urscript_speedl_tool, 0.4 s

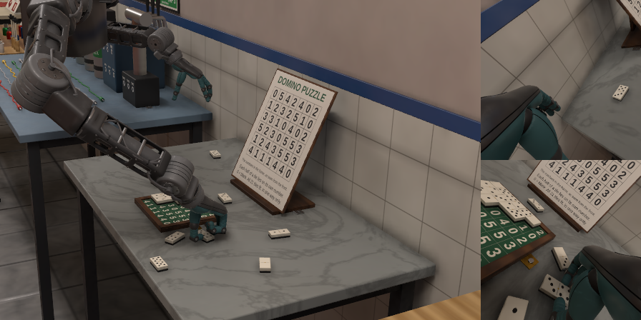R -69 753 1515, -1 100 -1, 76 1 65, 11, tips 17 29 107, 17 65 109, 6 43 74, -10 40 66. L -160 600 2306, 0 100 0, -100 0 6, 96, tips 15 12 123, 21 -106 124, 4 -106 125, -13 -107 122. Camera 755, 1 34 94, 100 -2 0

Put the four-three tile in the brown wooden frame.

speedl(in_tool([0.000, 0.000, 0.000, 0.00, 0.00, 0.00]), a=5) # right
rq_move(255) # right
set_thumb([-0.001, -0.014, -0.004]) # right
set_index([0.001, 0.004, -0.006]) # right
set_middle([0.000, 0.000, -0.007]) # right
set_ring([0.000, 0.000, -0.008]) # right
speedl(in_tool([0.000, 0.000, 0.000, 0.00, 0.00, 0.00]), a=5) # left
rq_move(0) # left
set_thumb([0.000, 0.000, 0.000]) # left
set_index([0.000, 0.000, 0.000]) # left
set_middle([0.000, 0.000, 0.000]) # left
set_ring([0.000, 0.000, 0.000]) # left
